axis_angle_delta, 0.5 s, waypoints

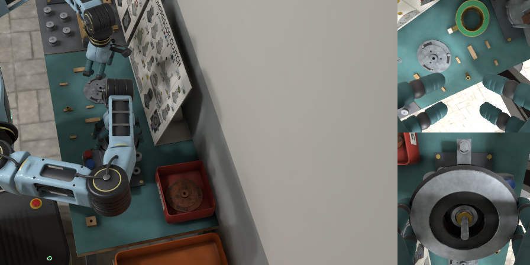R 402 -113 176, 0 0 -100, -100 8 0, 112, tips 19 -64 131, 19 66 130, -19 66 130, -19 -65 131. L 406 95 235, 0 0 -100, -57 -82 0, 35, tips 19 26 110, 19 -26 110, -19 -25 110, -19 25 110. Base. Camera 135 -960 1553, 30 48 -82, 93 -35 13

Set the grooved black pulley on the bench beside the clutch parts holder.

right position: -0.2 -1.1 9.8; rotation: -0.06 -0.35 -0.93 0.4; gripper: 9.9; thumb: 0.0 3.7 0.4; index: 0.0 -5.9 0.0; middle: 0.0 -5.9 0.0; ring: 0.0 5.8 0.0
left position: -0.3 -2.1 -0.2; rotation: -0.09 -0.62 0.78 0.1; gripper: 3.5; thumb: 0.0 0.1 0.0; index: 0.0 0.0 0.0; middle: 0.0 0.0 0.0; ring: 0.0 0.0 0.0
base: 0.0 0.0 0.0
